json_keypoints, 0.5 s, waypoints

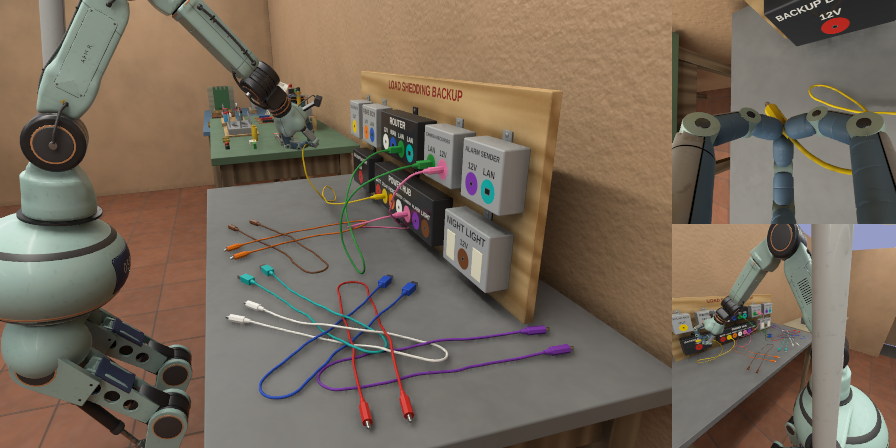R 551 177 174, 54 42 -73, -42 -61 -67, 5, tips 0 -10 131, 9 5 132, -10 5 132. Base. Camera 302 -1107 424, 22 91 -35, 97 -25 -4
{"arm": {"points": [485.8, 126.8, 261.0, 556.6, 184.6, 182.2, 545.9, 169.1, 165.3], "thumb": [0.0, -10.1, 131.2], "index": [9.2, 4.6, 131.9], "middle": [-10.2, 5.1, 131.8]}, "base": [0.0, 0.0, 0.000]}

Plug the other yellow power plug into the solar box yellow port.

{"arm": {"points": [504.9, 168.8, 286.2, 595.3, 190.8, 209.7, 582.2, 185.7, 195.4], "thumb": [0.0, -4.2, 127.2], "index": [-0.8, -0.4, 124.9], "middle": [-0.2, 0.2, 124.8]}}
